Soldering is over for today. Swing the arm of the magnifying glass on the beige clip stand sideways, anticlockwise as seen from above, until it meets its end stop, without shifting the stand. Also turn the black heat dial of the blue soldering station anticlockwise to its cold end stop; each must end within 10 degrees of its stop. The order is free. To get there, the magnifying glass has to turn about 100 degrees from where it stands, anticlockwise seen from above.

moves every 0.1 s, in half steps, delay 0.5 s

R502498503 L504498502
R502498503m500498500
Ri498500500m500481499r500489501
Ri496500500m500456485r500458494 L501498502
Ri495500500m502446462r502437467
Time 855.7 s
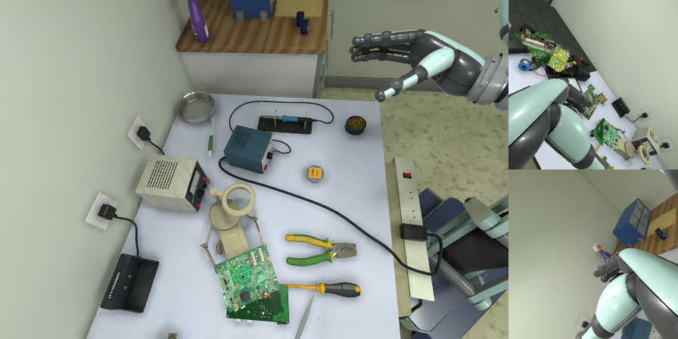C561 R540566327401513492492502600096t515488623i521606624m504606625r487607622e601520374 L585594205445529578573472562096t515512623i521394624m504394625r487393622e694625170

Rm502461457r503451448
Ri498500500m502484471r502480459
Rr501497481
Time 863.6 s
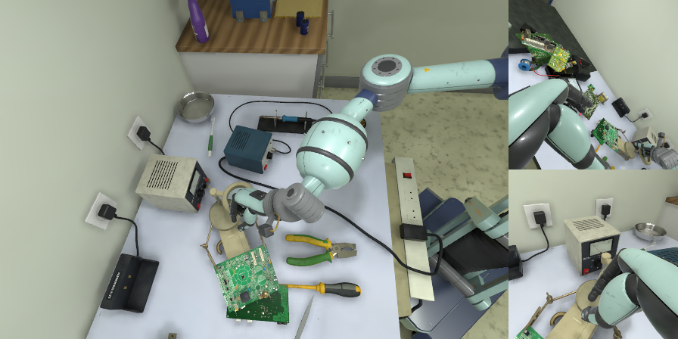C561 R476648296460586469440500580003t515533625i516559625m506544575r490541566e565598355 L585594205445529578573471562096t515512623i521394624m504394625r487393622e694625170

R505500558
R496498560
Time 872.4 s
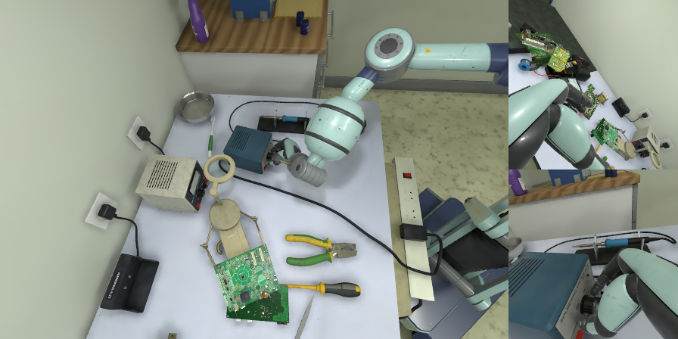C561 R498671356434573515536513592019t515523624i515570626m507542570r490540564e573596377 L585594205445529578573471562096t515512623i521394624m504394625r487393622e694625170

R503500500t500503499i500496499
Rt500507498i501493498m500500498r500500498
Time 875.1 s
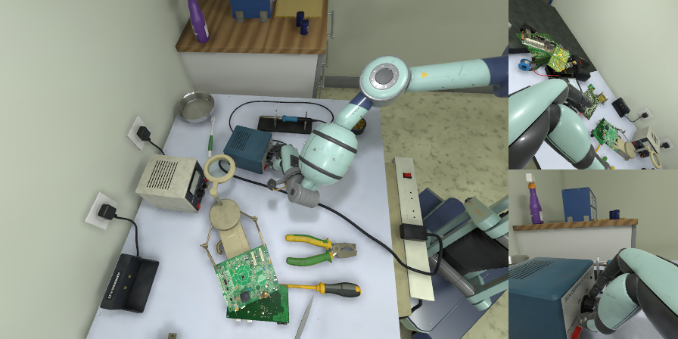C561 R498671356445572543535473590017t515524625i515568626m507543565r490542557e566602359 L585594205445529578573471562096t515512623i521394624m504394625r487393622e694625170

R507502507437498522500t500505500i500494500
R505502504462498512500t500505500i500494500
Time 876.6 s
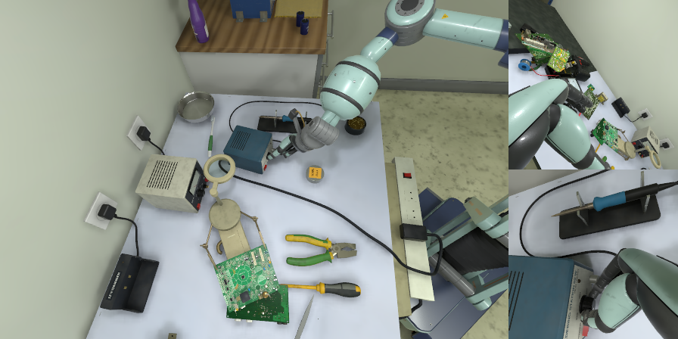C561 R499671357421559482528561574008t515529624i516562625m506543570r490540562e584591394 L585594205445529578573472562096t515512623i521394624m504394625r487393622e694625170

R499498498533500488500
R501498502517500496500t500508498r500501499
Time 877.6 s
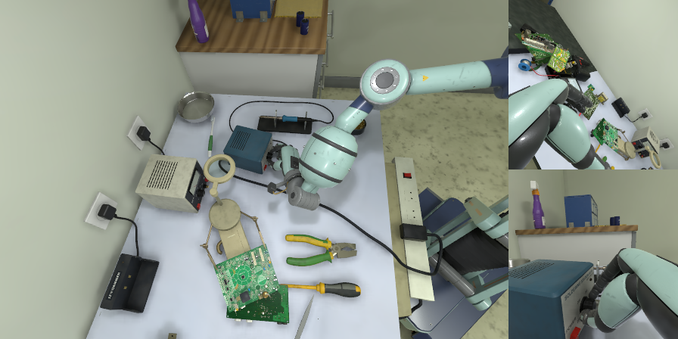C561 R498670355447569550533463587009t516530624i515563625m507544564r490542557e566602356 L585594205445529578573472562096t515512623i521394624m504394625r487393622e694625170

R504498502i500503500r500499506
R510496500t499500500m500500506r500499506
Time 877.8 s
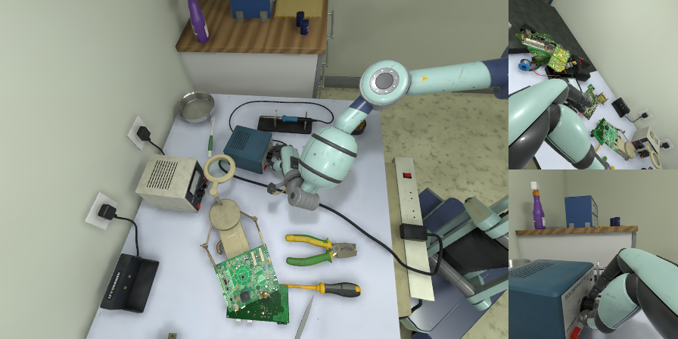C561 R498670355448569550533462586010t516529624i515564626m507543565r490542557e566602356 L585594205445529578573472562096t515512623i521394624m504394625r487393622e694625170

R521492495e495498479
R532486490t500499500i500502499r500500502e493490480
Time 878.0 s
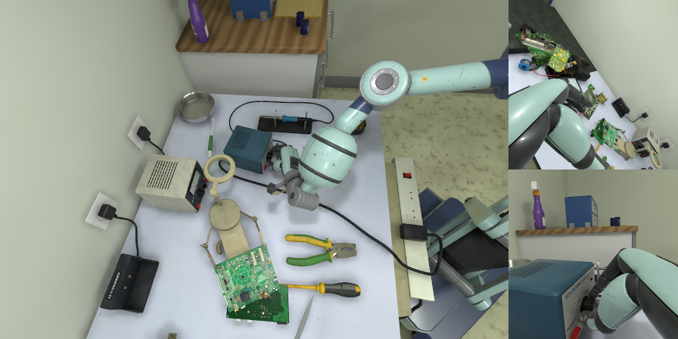C561 R498671355448569550533462586012t516528624i515565626m507544565r490541557e566602356 L585594205445529578573472562096t515512623i521394624m504394625r487393622e694625170

R544474486t500494500i500506499m499500502r500500501e495486493
R553464484t500491500i500509500e494478499
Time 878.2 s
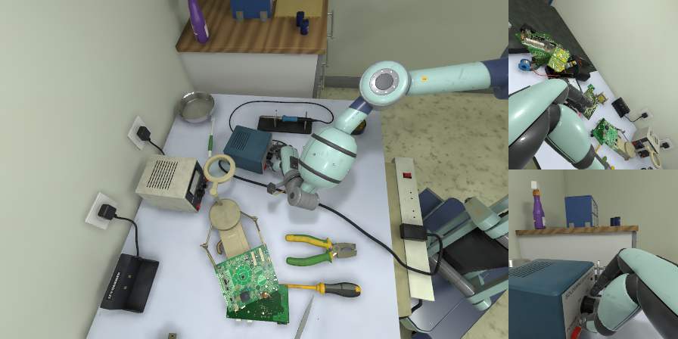C561 R498671356448569550533462586018t516524624i515570626m507543567r490541559e566602356 L585594205445529578573472562096t515512623i521394624m504394625r487393622e694625170

R559450483t500489500i500510500e492466496
R557440479t500489500i500510500e488444484
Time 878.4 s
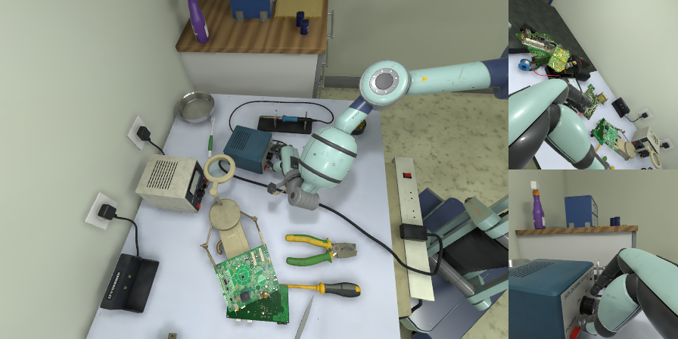C561 R499671356447569550533462586020t515522624i515571626m507543571r490540564e566602357 L585594205445529578573472562096t515512623i521394624m504394625r487393622e694625170

R553440482t500490500i500510500e484430467
R547446486e486434463 Le490502503
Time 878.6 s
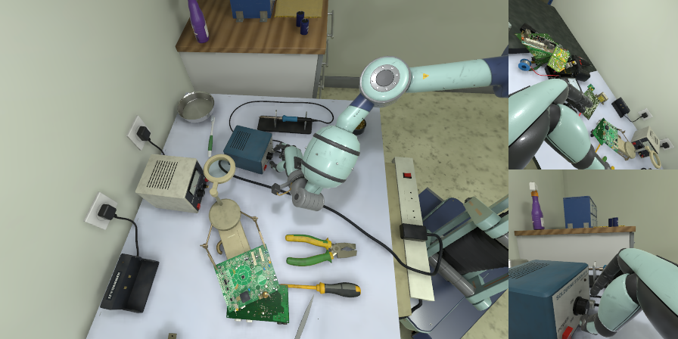C561 R502670354447569550533462587019t515523624i515571626m507543573r490540565e566600357 L585594205445529578573472562096t515512623i521394624m504394625r487393622e694625170

R535458490e491454467
R522474497e492476469
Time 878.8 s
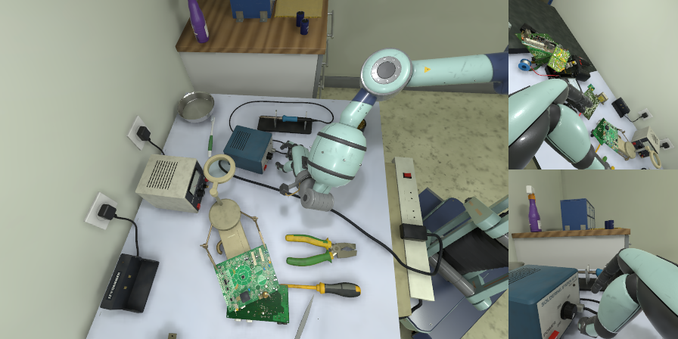C561 R507666352447569550533462587027t515518624i515576625m506543574r490540566e566597360 L585594205445529578573472562096t515512623i521394624m504394625r487393622e694625170

R512488499e492490469
R506496501
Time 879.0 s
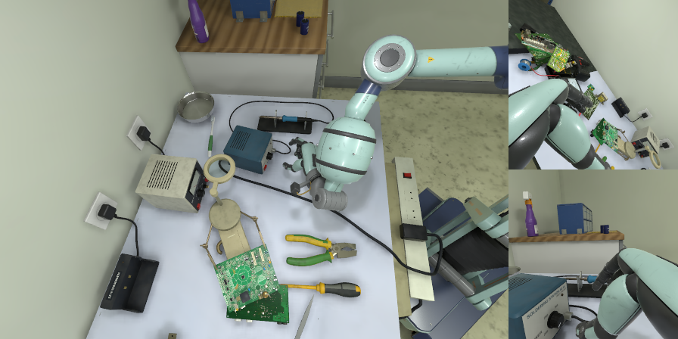C561 R513660350447569549533463587037t515511624i515583625m506543574r490540566e565590361 L585594205445529578573472562096t515512623i521394624m504394625r487393622e694625170

R501496502500502500500
hold
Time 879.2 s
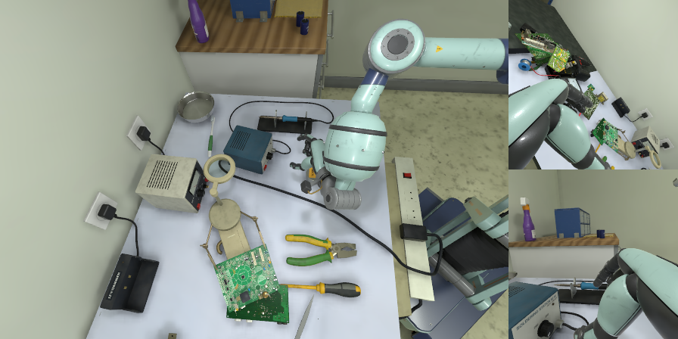C561 R519654348447569549532463587045t515506624i515589625m506543574r490540566e564582360 L585594205445529578573472562096t515512623i521394624m504394625r487393622e694625170

hold
hold
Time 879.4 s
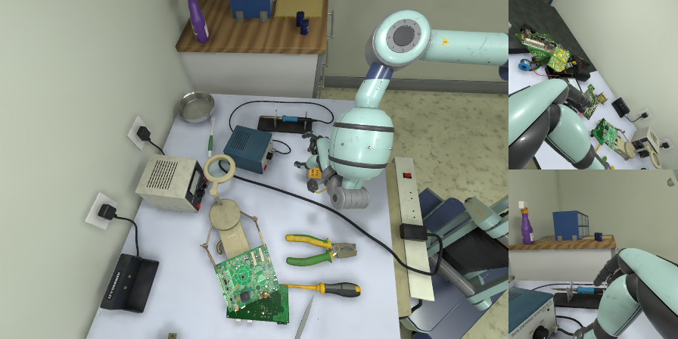C561 R521651347447569550533463587046t515505624i515589625m506543574r490540566e564578359 L585594205445529578573472562096t515512623i521394624m504394625r487393622e694625170

hold
hold
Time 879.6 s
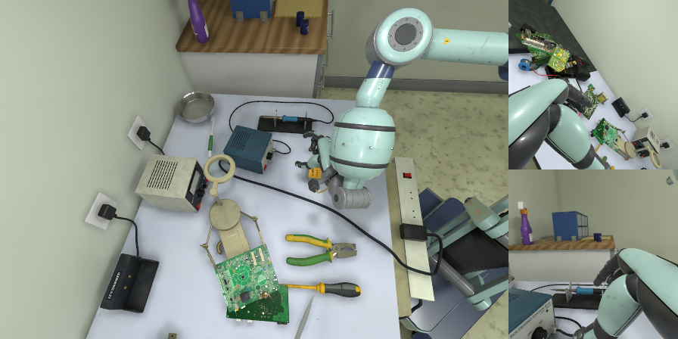C561 R522651347447569550533463587047t515505624i515589625m506543574r490540566e564577359 L585594205445529578573472562096t515512623i521394624m504394625r487393622e694625170

hold
hold
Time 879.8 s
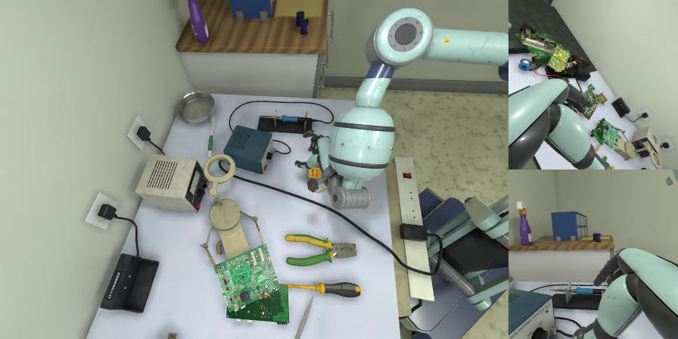C561 R521651347448569550533463587047t515505624i515589625m506543574r490540566e564577359 L585594205445529578573472562096t515512623i521394624m504394625r487393622e694625170

hold
hold
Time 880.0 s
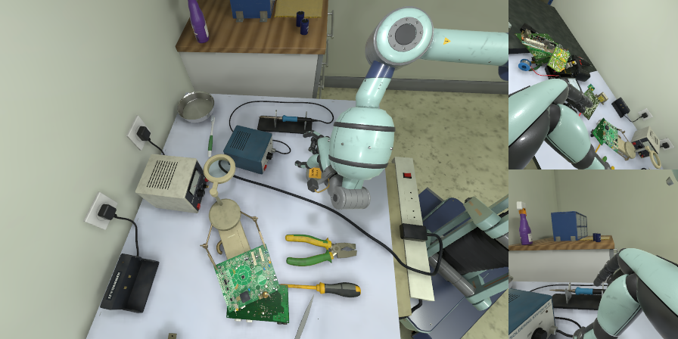C561 R521651347448569550533463586047t515505624i515589625m506543574r490540566e564577359 L585594205445529578573472562096t515512623i521394624m504394625r487393622e694625170

hold
hold
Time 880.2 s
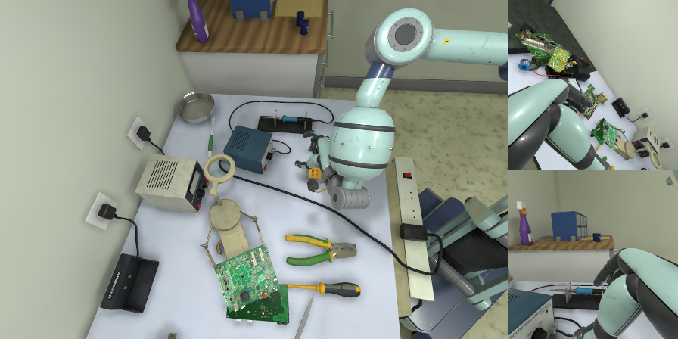C561 R521651347448569550533463586047t515505624i515589625m506543574r490540566e564577359 L585594205445529578573472562096t515512623i521394624m504394625r487393622e694625170

hold
hold
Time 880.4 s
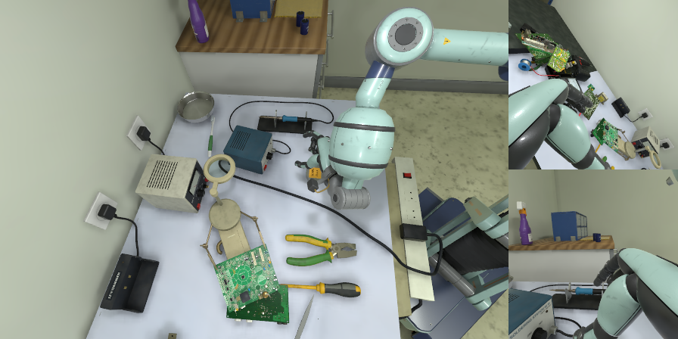C561 R521651347448569550533463586047t515505624i515589625m506543574r490540566e564577359 L585594205445529578573472562096t515512623i521394624m504394625r487393622e694625170

done
